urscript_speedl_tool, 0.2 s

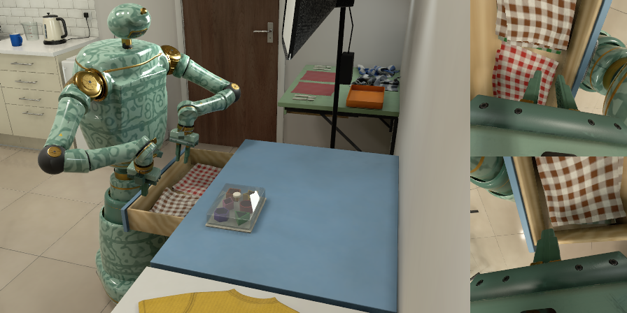R -353 835 1473, -12 96 25, 95 19 -26, 0. L -241 822 1725, -17 98 -8, -94 -13 32, 26. Base. Camera 1638, -1 43 90, 100 2 0

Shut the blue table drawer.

speedl(in_tool([-0.036, -0.007, -0.012, 0.14, 0.30, -0.07]), a=5) # right
rq_move(255) # right
speedl(in_tool([-0.115, -0.047, -0.052, -0.11, 0.19, 0.04]), a=5) # left
rq_move(195) # left
set_base([0.000, 0.000, 0.00])
